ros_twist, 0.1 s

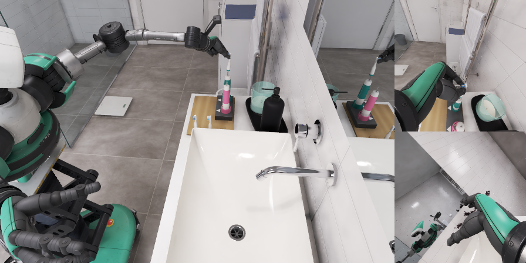R 503 -379 453, 96 26 1, 25 -94 22, 96, tips 15 -12 123, 21 106 124, 4 106 125, -13 107 122, -28 104 102. L 693 484 255, 68 13 -72, 18 -98 0, 0, tips 15 -36 124, 16 -53 126, 6 -45 63, -10 -43 56, -22 -42 51. Base. Camera 690 -557 791, -10 72 -68, 99 10 -4

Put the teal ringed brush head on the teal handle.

right_twist: {linear: {x: 0.000, y: 0.000, z: 0.000}, angular: {x: 0.00, y: 0.00, z: 0.00}}
right_gripper: {position: 0.096}
right_thumb: {thumb_x: 0.000, thumb_y: 0.000, thumb_z: 0.000}
right_index: {index_x: 0.000, index_y: 0.000, index_z: 0.000}
right_middle: {middle_x: 0.000, middle_y: 0.000, middle_z: 0.000}
right_ring: {ring_x: 0.000, ring_y: 0.000, ring_z: 0.000}
right_little: {little_x: 0.000, little_y: 0.000, little_z: 0.000}
left_twist: {linear: {x: 0.002, y: -0.002, z: -0.026}, angular: {x: 0.00, y: 0.00, z: 0.00}}
left_gripper: {position: 0.001}
left_thumb: {thumb_x: 0.000, thumb_y: 0.000, thumb_z: 0.000}
left_index: {index_x: 0.000, index_y: 0.000, index_z: 0.000}
left_middle: {middle_x: 0.000, middle_y: 0.000, middle_z: 0.000}
left_ring: {ring_x: 0.000, ring_y: 0.000, ring_z: 0.000}
left_little: {little_x: 0.000, little_y: 0.000, little_z: 0.000}
cmd_vel: {linear: {x: 0.000, y: 0.000}, angular: {z: 0.00}}
